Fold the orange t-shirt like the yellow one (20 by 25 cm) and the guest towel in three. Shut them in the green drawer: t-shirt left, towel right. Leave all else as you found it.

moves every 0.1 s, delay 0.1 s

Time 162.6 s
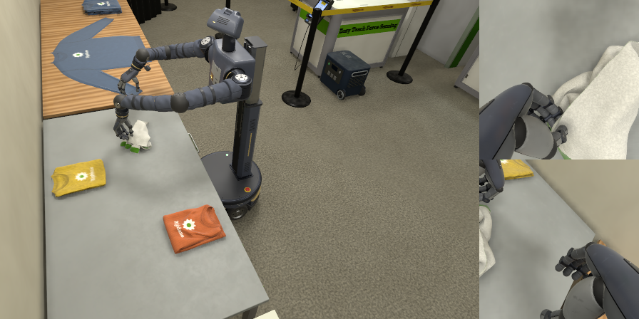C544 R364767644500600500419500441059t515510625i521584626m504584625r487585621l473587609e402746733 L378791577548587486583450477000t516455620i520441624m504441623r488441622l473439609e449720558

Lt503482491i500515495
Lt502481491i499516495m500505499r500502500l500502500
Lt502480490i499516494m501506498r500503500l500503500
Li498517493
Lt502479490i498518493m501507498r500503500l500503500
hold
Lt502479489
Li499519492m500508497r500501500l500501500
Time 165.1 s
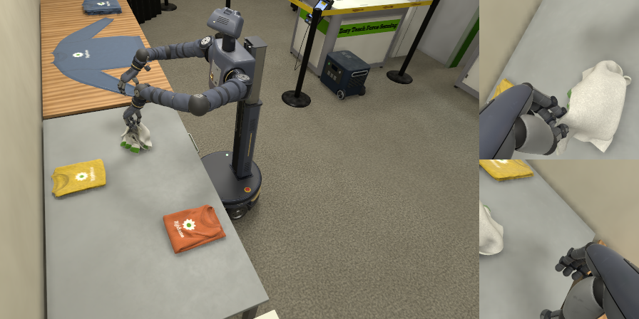C544 R364767644500600500419500441059t515510625i521584626m504584625r487585621l473587609e402746733 L392766570521598497598479493000t518453621i526443625m504444625r488449622l472447609e474704533

L522474489501491510500l500501500e536488484
L522475489500491510500
L521476489500491510500
L520477490499491509500
L518480491499492507500
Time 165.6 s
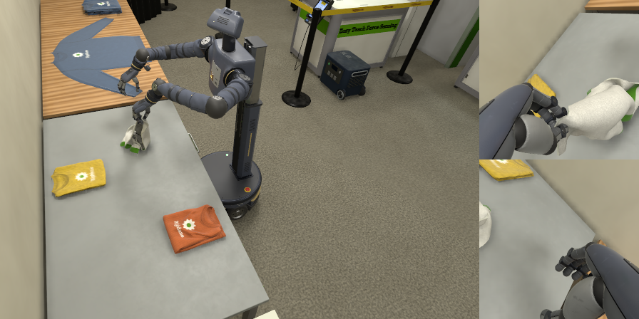C544 R364767644500600500419500441059t515510625i521584626m504584625r487585621l473587609e402746733 L403753564501600500600499510000t518453621i526443625m504444625r488449622l472448609e493699524

L516483492499493506500
R500500500 L513487493499495505500
L510490495499496504500
hold
L501498499
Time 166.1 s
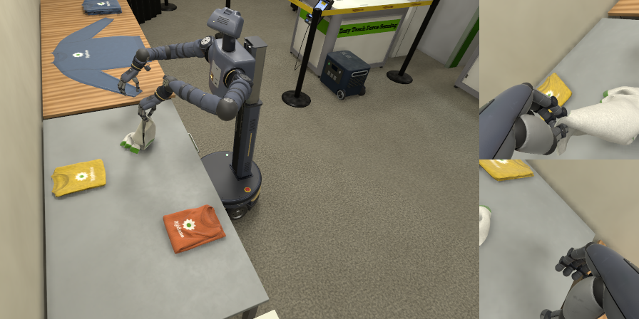C544 R364767644500600500419500441059t515510625i521584626m504584625r487585621l473587609e402746733 L409745561491600497598509520000t517453621i526443625m504444625r488449622l472448609e505699521

hold
hold
hold
hold
hold
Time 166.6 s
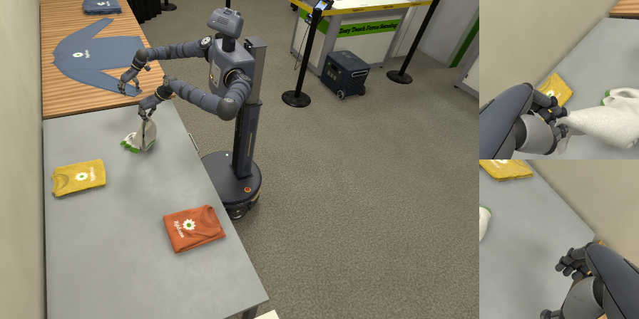C544 R364767644500600500419500441059t515510625i521584626m504584625r487585621l473587609e402746733 L409745561492600497598509520000t517453621i526443625m504444625r488449622l472448609e505698521

hold
hold
hold
hold
hold
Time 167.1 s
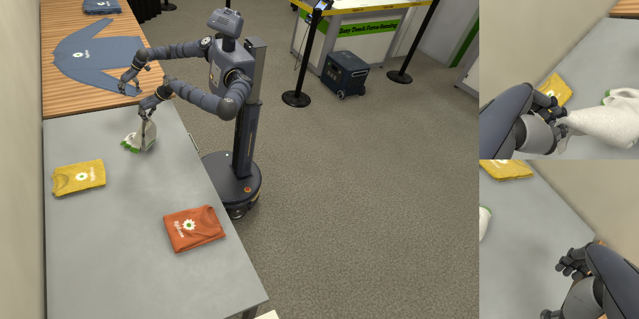C544 R364767644500600500419500441059t515510625i521584626m504584625r487585621l473587609e402746733 L409745561492600497598509520000t517453621i526443625m504444625r488449622l472448609e505698521

hold
hold
hold
hold
hold
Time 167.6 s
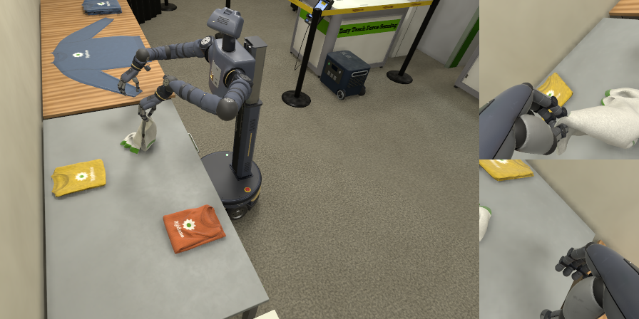C544 R364767644500600500419500441059t515510625i521584626m504584625r487585621l473587609e402746733 L409745561492600497598509520000t517453621i526443625m504444625r488449622l472448609e505698521

hold
hold
hold
L496498499
L491496498
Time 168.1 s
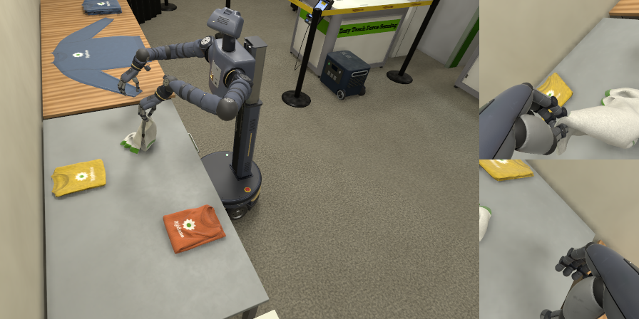C544 R364767644500600500419500441059t515510625i521584626m504584625r487585621l473587609e402746733 L409745561492600497598509520000t517453621i526443625m504444625r488449622l472448609e505698521

L486495497
L483494497501501500500e489494504
L480493498
L477492499500501500500
L476493500500501500500
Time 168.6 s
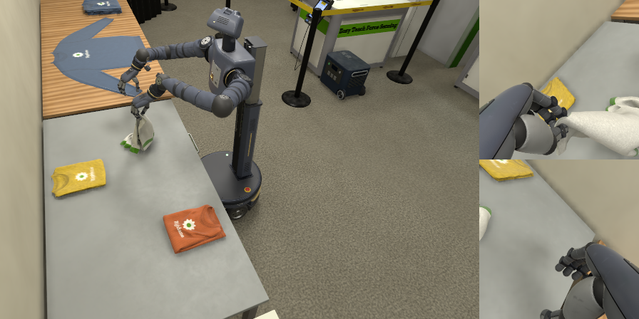C544 R364767644500600500419500441059t515510625i521584626m504584625r487585621l473587609e402746733 L401742559492600498598508519000t517453621i526443625m504444625r488449622l472448609e499696523

L475493501500502500500
L476494503500502500500
L476495504500502501500
L477497505500502501500
L477497507500503501500
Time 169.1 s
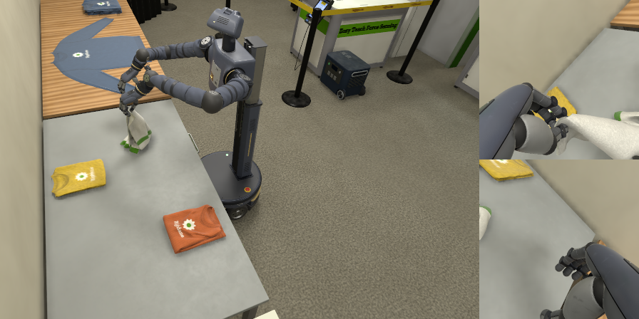C544 R364767644500600500419500441059t515510625i521584626m504584625r487585621l473587609e402746733 L387739560492600499598508516000t517453621i526443625m504444625r488449622l472448609e489695527

L476498509500504500500e479497512
L475498511500504500500e478497513
L475498514500504501500e477499514
L476498516500504501500e478501514
L477499516500505500500e478502515
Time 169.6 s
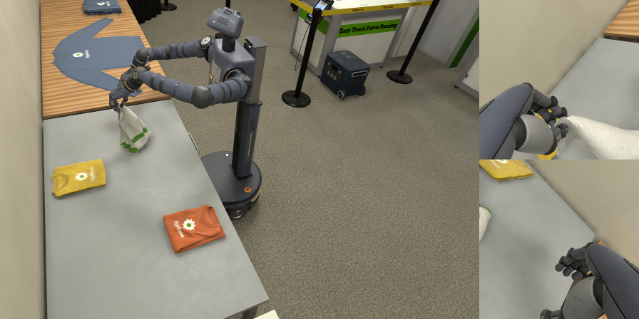C544 R364767644500600500419500441059t515510625i521584626m504584625r487585621l473587609e402746733 L374739566492600499599508509000t517453621i526444625m504444625r488449622l472448609e477694534

L478499517500505500500e480501515
L481500519500505501500
L484499521500504501500
L486499521500504501500
L488500521500505500500
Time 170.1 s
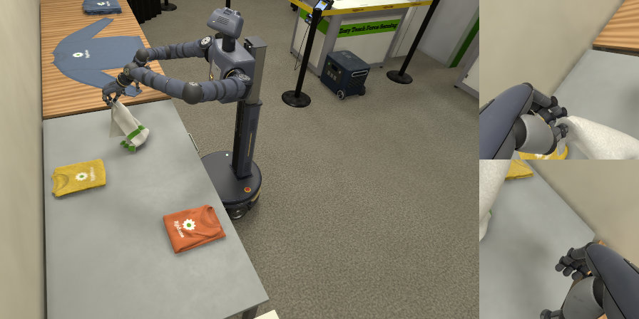C544 R364767644500600500419500441059t515510625i521584626m504584625r487585621l473587609e402746733 L364738576492600500600508500000t517452621i526444625m504444625r488449622l472448609e466695542

L488502522500505500500
L488502523500504501500
L488502523500504501500
L489503522500505500500e487499516
L491503520500504500500e489500514
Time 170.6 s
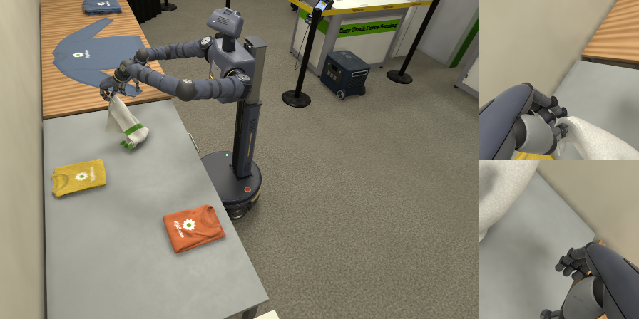C544 R364767644500600500419500441059t515510625i521584626m504584625r487585621l473587609e402746733 L357739588492600501599508492000t517452621i526444625m504444625r488449622l472448609e458697549

L492502517500503501500e491502511
L494502513501503500500
L496502510
L498501505500501500500
hold
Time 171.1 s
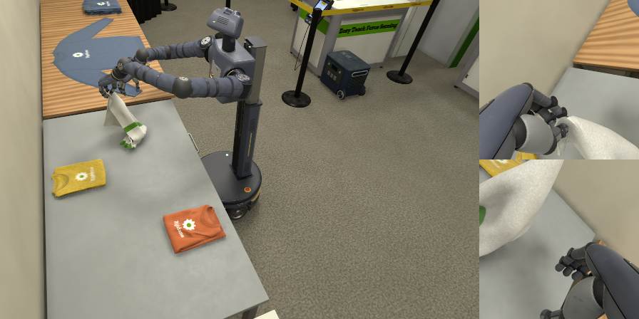C544 R364767644500600500419500441059t515510625i521584626m504584625r487585621l473587609e402746733 L354741596492600502599508487000t517452621i526444625m504444625r488449622l472448609e454698555

hold
hold
hold
L500500500
hold
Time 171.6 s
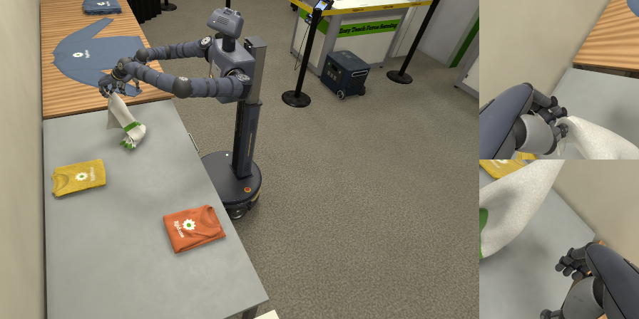C544 R364767644500600500419500441059t515510625i521584626m504584625r487585621l473587609e402746733 L354741596492600502599508486000t517452621i526444625m504444625r488449622l472448609e453698555

hold
hold
hold
hold
hold
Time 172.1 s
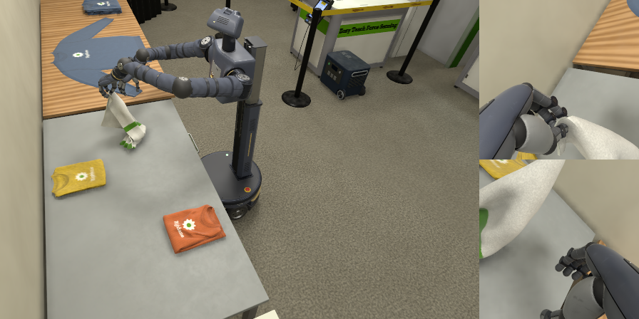C544 R364767644500600500419500441059t515510625i521584626m504584625r487585621l473587609e402746733 L354741596492600502599508486000t517452621i526444625m504444625r488449622l472448609e453698555

hold
hold
hold
hold
hold
